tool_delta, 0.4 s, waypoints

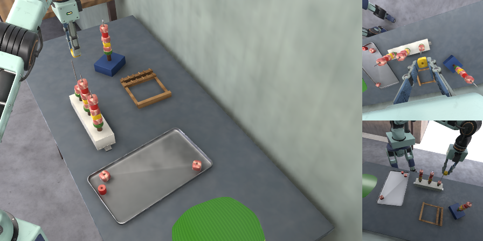R -359 754 1045, 1 100 -1, -51 1 86, 29. Base. Camera 1042, 0 73 68, 100 -1 0

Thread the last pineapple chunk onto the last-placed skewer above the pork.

R516499505500500500493 B500500500
